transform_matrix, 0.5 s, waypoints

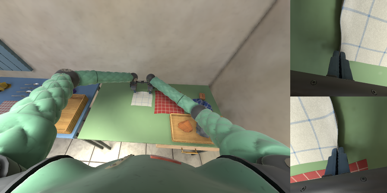R 834 -54 839, 1 0 -100, 99 -11 1, 2. L 848 112 840, 1 0 -100, -99 11 -1, 2. Base. Head 0 52. Camera 144 1 1668, 61 0 -79, 0 -100 0
right matrix: 0.107 0.994 0.007 0.834 0.994 -0.107 -0.003 -0.054 -0.003 0.007 -1.000 0.839; gripper: 0.002
left matrix: -0.110 -0.994 0.013 0.848 -0.994 0.110 -0.002 0.112 0.000 -0.013 -1.000 0.840; gripper: 0.002
base: 0.000 0.000 0.000
head: 0.000 0.907

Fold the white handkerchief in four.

right matrix: 0.107 0.976 0.192 0.832 0.994 -0.105 -0.020 -0.054 0.000 0.193 -0.981 0.839; gripper: 0.000
left matrix: -0.110 -0.974 0.198 0.847 -0.994 0.108 -0.021 0.113 -0.001 -0.199 -0.980 0.840; gripper: 0.000
